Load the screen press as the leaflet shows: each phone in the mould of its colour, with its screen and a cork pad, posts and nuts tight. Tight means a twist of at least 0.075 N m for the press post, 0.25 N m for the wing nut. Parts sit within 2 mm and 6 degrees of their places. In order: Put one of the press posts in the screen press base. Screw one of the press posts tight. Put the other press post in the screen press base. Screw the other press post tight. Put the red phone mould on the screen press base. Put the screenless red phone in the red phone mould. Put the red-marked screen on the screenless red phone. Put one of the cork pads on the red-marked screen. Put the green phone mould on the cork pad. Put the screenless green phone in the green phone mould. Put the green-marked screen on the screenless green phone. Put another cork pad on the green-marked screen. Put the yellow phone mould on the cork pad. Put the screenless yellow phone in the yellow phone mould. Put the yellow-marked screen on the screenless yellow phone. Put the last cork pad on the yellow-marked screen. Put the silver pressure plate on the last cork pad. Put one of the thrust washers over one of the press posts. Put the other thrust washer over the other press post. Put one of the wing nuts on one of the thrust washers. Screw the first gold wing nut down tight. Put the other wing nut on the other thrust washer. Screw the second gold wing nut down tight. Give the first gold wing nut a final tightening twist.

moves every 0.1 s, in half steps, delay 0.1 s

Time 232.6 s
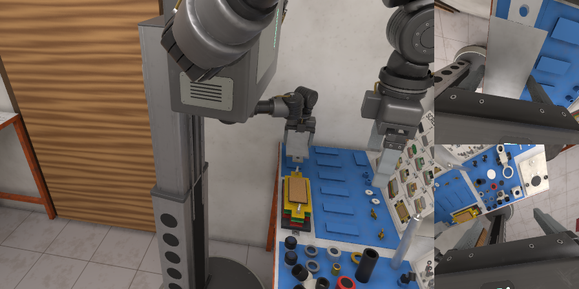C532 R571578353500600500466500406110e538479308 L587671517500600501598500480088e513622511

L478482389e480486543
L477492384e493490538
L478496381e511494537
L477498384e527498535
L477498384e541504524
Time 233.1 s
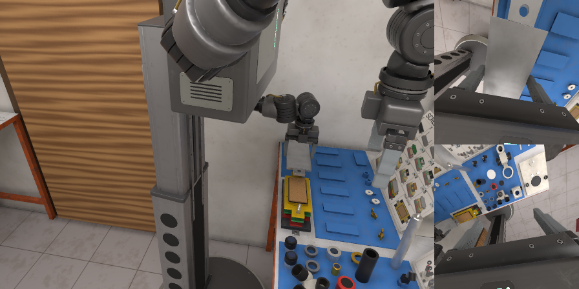C532 R570578352500600500466500406110e538479308 L581669489500600501598500480088e514620523

L476498383e553510510
L477496384e559516495
L481496389
L482496400
L486496425
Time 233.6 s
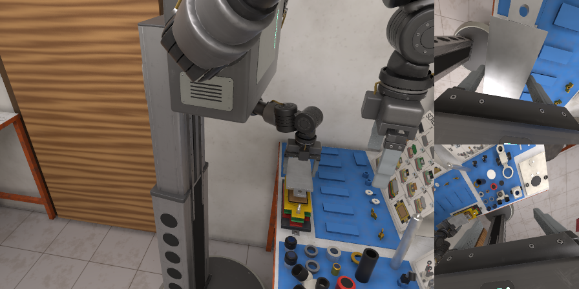C532 R571578352500600500466500406110e538479308 L576669462500600501598500480088e528623522

L490496450
L496498475
L498498491
hold
hold
L500510500
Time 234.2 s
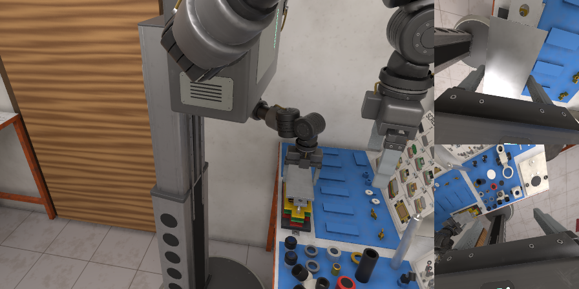C532 R570578352500600500466500406110e538479308 L575669455500600500598500480088e531624518

L500524500
L500530500
L498524501
L500516500
L500508500
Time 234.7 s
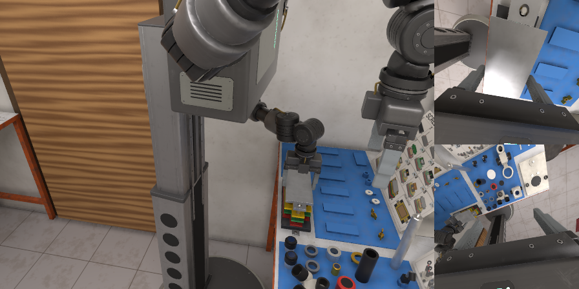C532 R570578352500600500466500406110e538479308 L574675455500600500598500480088e529624518

L500502500
L500502500500500500510
hold
hold
hold
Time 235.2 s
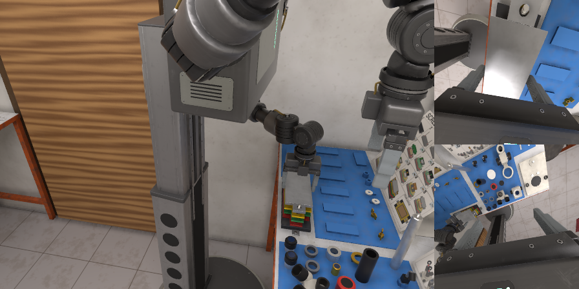C532 R570578352500600500466500406110e538479308 L575676455500600500598500480098e529624518

hold
hold
L500486500
L500472500
L503474500
L510490500500500500460
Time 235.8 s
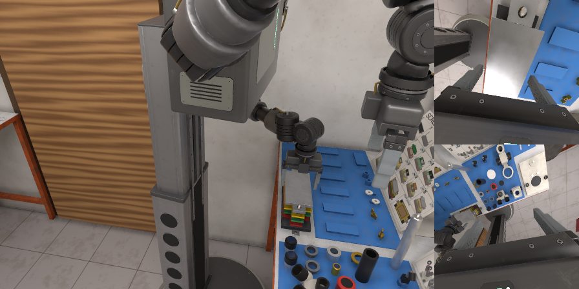C532 R570578352500600500466500406110e538479308 L575673455500600500598500480098e530624518

L531500501500500500460
L556500501500500500460
L584500502500500500460
L602500503500500500460
L614500504500500500471
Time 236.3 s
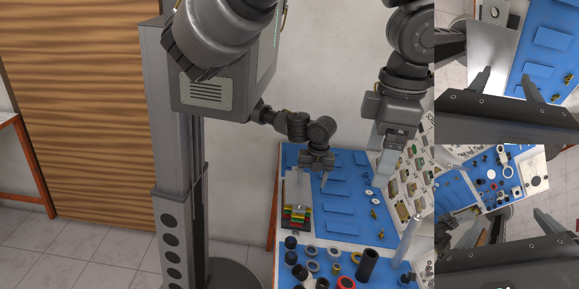C532 R570578352500600500466500406110e538479308 L590673455500600500598500480052e535626508

L618498503
L618498503
L618498503
L618498503
L618500503
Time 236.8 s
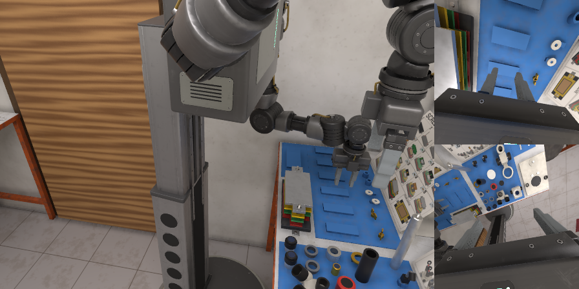C532 R570578352500600500466500406110e538479308 L620673456499600500598501480037e553626494

L618510503
L612524503
L597538502
L574548502
L544552502
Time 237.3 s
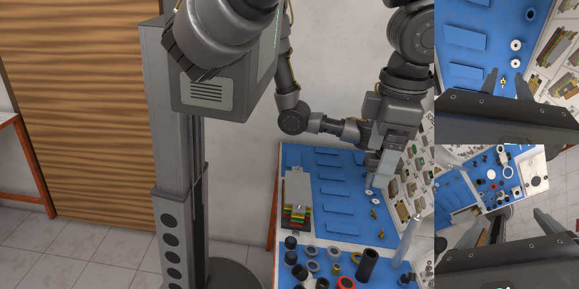C532 R571578352500600500466500406110e538479308 L646680456499600500598501480037e573620483

L521550501
L504542502
L501530502
hold
L500504500
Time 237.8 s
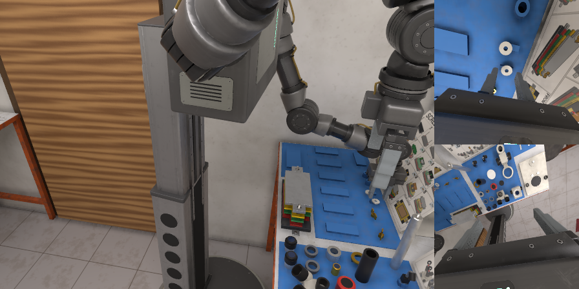C532 R570578352500600500466500406110e538479308 L648689457500600500598500480037e576618481

hold
hold
L500508500
L500516500
L500516500
L500512500
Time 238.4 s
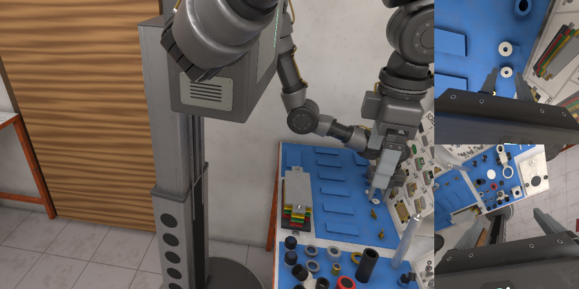C532 R570578352500600500466500406110e538479308 L648691457500600500598500480037e577618480

L500510500
L500508500
L500504500
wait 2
L500500500500498500479
hold
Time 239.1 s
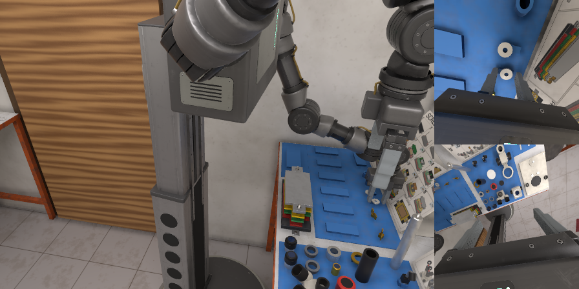C532 R570578352500600500466500406110e538479308 L648693457500600500598500480037e577618480

hold
hold
hold
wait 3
L498474501
L497444500
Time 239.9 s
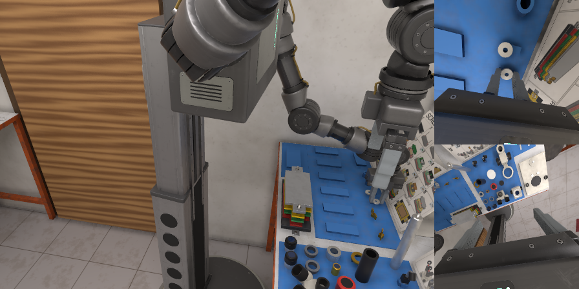C532 R570578352500600500466500406110e538479308 L648691457500600500598500481025e577618480

L488412497
L473400491
L446410481
L422436474
L402468466
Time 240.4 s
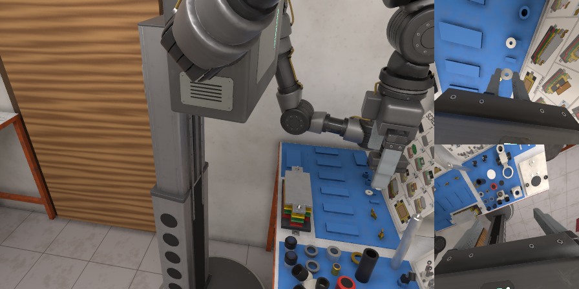C532 R570578352500600500466500406110e538479308 L641672454501600500598499481025e569622486

L395490464e433522524
L389500463e430518523
L388502462e437514526
L390500461e445510529
L393502461e452508529
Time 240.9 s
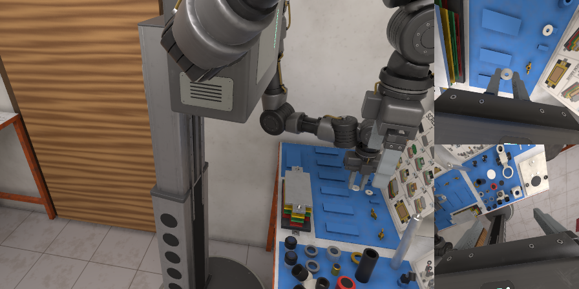C532 R570578352500600500466500406110e538480308 L615669445500600500598500481025e554626493

L391502462e459506529
L391502462e463504528
L391502462e471502525
L391502462e479500521
L399502463e486500515
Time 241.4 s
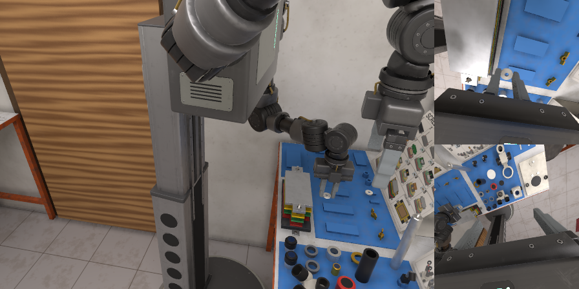C532 R570578352500600500466500406110e538479308 L587669435500600500598500481025e546627500

L409502469e490500510
L432502476e492500503
L455502484e496500501
L480500493e497500500
Le499500498
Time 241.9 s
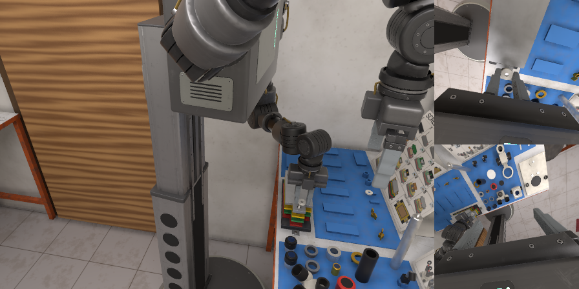C532 R570578352500600500466500406110e538479308 L570670429500600500598500481025e545627502

L500500500
hold
hold
L500504500
L500508500
L500508500
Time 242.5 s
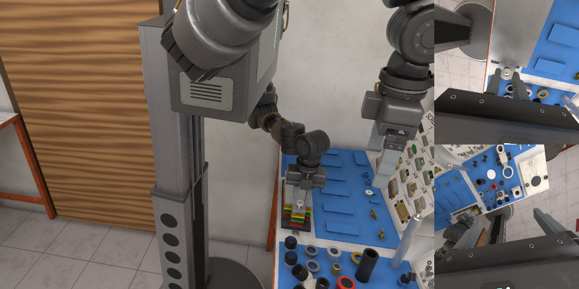C532 R570578352500600500466500406110e538479308 L570670429500600500598500481025e545627502

L500506500
L500506500
hold
L500502500
hold
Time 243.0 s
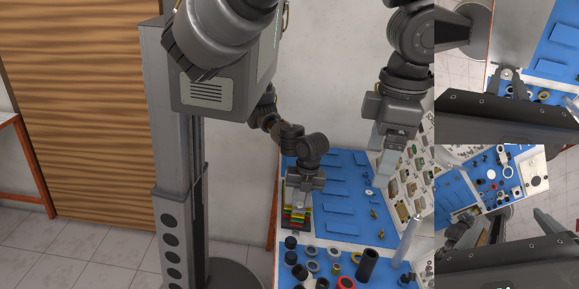C532 R570578352500600500466500406110e538479308 L570672429500600500598500481025e544627502

hold
L500504500
L500508500
L500512500
L500510500
L500508500
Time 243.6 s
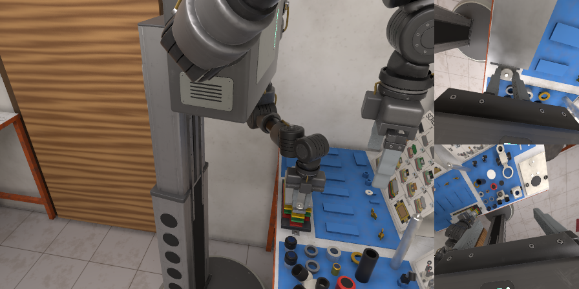C532 R570578352500600500466500406110e538479308 L570674429500600500598500481025e544627502

L500502500500500500511
hold
hold
L500500500
hold
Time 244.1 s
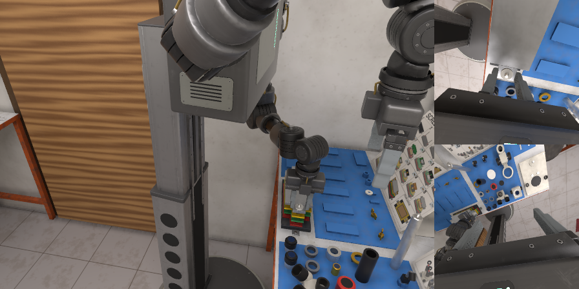C532 R570578352500600500466500406110e538479308 L570674429500600500598500481036e543627502

hold
L502482503
L509466506
L528470514
L547490525
L571500537
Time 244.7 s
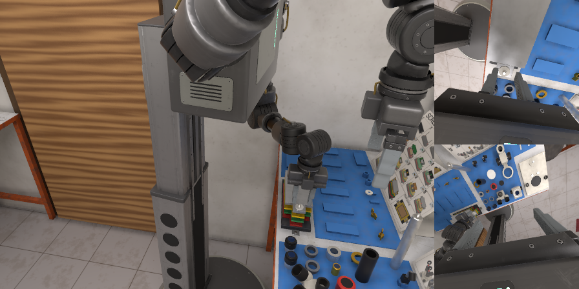C532 R570578352500600500466500406110e538479308 L573669431500600500598500481036e545627502

L587504545
L596508550
L600514552
L601522551
L601528551
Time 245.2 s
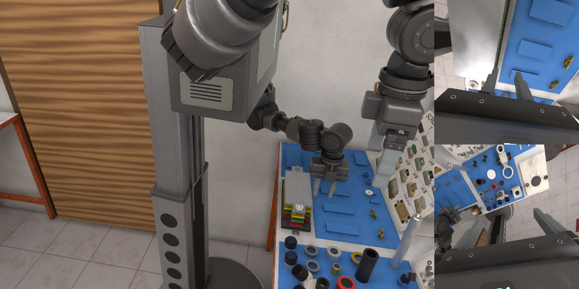C532 R570578352500600500466500406110e538479308 L595671443499600500598501481036e546627499

L601532551
L603534553
L601536551
L600538552
L601538551
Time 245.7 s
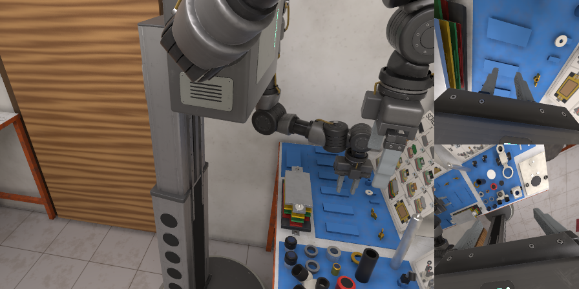C532 R570578352500600500466500406110e538479308 L620680455499600500598501481036e554626491

L601534551
L596530548
L587524545
L565518533
L541510521
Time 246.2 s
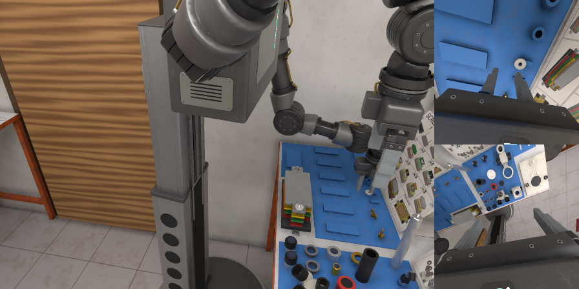C532 R571578352500600500466500406110e538479308 L644688467499600500598501481036e571621486

L519504508
L507500502
hold
hold
hold
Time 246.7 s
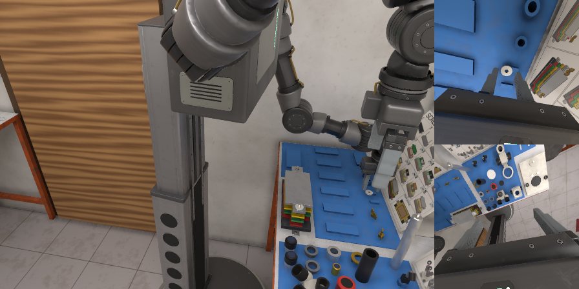C532 R570578352500600500466500406110e538479308 L647689469500600500598500481036e573621486

L500508500
L500514500
L500516500
L500512500
L500510500
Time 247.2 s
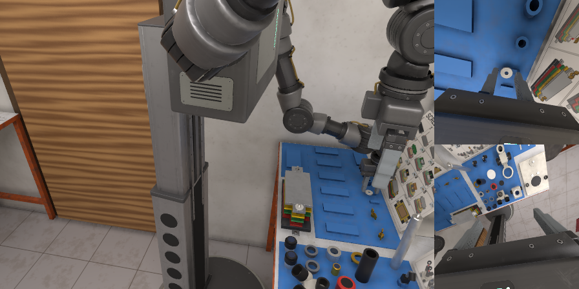C532 R570578352500600500466500406110e538479308 L648692469500600500598500481036e574620485

L500508500
hold
hold
L500500500
L500500500500500500480
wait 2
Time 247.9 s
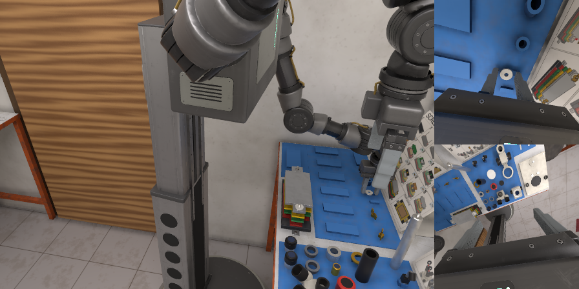C532 R570578352500600500466500406110e538479308 L648693469500600500598500481030e574620485

hold
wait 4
L497492500
L491482502
L472466506
L450454510
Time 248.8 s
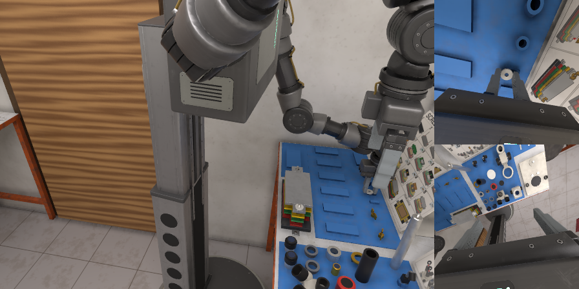C532 R571578352500600500466500406110e538479308 L647690469500600500598500481025e571621486

L427444513
L411442515
L400442518
L399444519e410514543
L398452517e412508539
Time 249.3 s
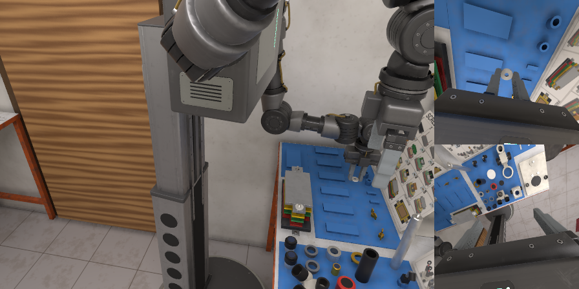C532 R570578352500600500466500406110e538479308 L624675473501600500598499481025e551627497

L399462519501500502500e412504539
L398478517
L398492517
L396500519
L400502518
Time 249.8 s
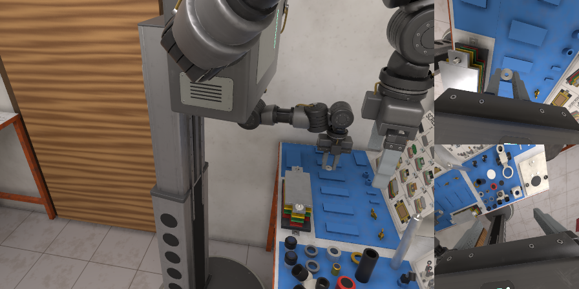C532 R570578352500600500466500406110e538480308 L601670477500600500598500481025e528626507

L405502517
L414502515
L437500513
L460500507
L482500503
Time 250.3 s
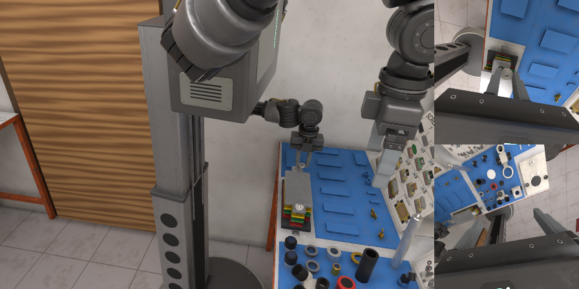C532 R570578352500600500466500406110e538480308 L581670481500600500598500481025e512621516

hold
L500500500
hold
hold
L500504500
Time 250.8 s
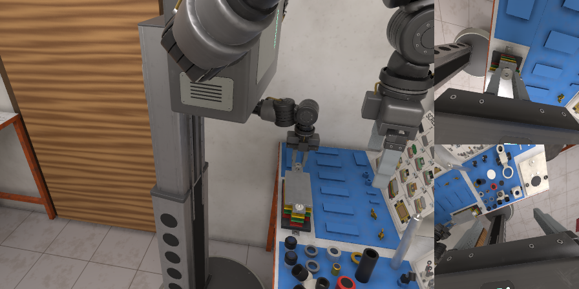C532 R570578352500600500466500406110e538479308 L580670481500600500598500481025e511620516

L500508500
L502510499
L500508500
L500506500
hold
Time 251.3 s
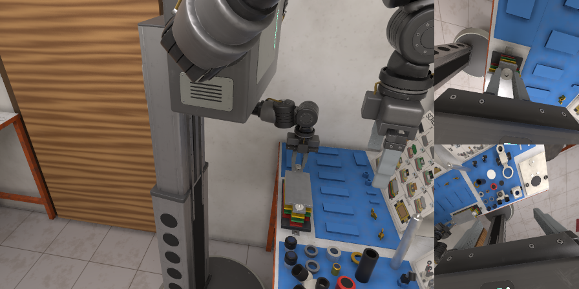C532 R570578352500600500466500406110e538479308 L580672481500600500598500481025e511620516

hold
L500500500
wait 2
L500504500
L500510500
L500512500
L500510500
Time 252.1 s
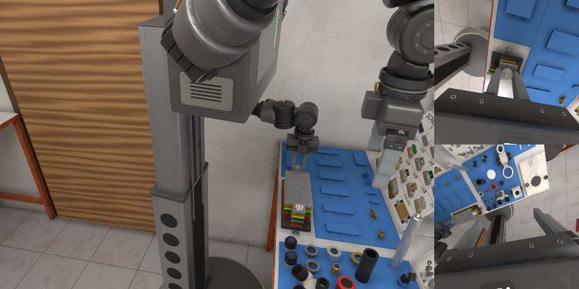C532 R570578352500600500466500406110e538479308 L580673481500600500598500481025e511620516

L500506500
L500504500500500500511
hold
hold
hold
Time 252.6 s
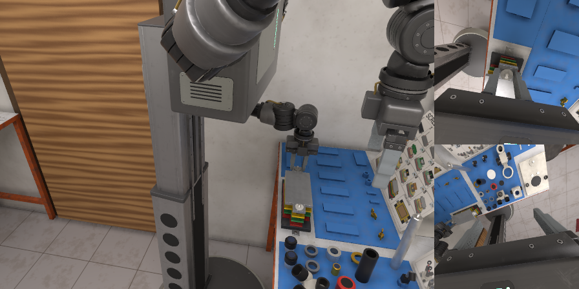C532 R570578352500600500466500406110e538479308 L580674481500600500598500481036e511620515

hold
hold
L500480500
L503464498500504500518
L515470484499516498500
L532488466500530500500
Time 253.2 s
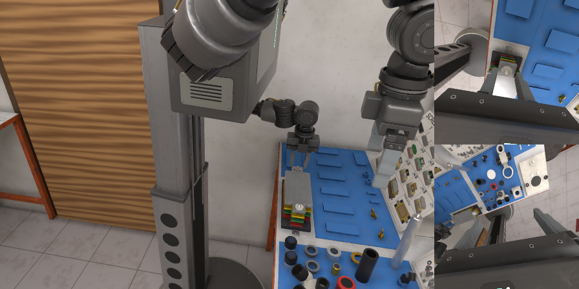C532 R570578352500600500466500406110e538479308 L581670480500600500597500477053e512621516

L554502442500550500500
L572506420500568500500
L583512407500578500500
L586518405500582500500
L586526405500582500500
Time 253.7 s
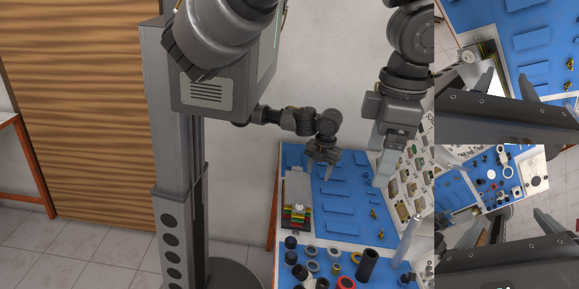C532 R571578352500600500466500406110e538479308 L598672460500600501569500428054e533627502

L585532403498584501500
L586534402498584501500
L588536404500584500500
L588536404499584498500
L586536405499582498500
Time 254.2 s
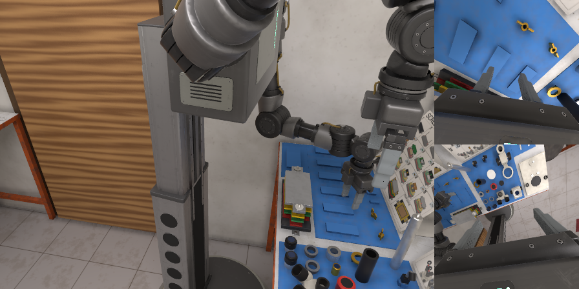C532 R570578352500600500466500406110e538479308 L620681436500600501502501400054e558624483

L580532410497576500500
L573526417497570500500
L554518439497552500500
L535512463499534498500
L515506484500516500500
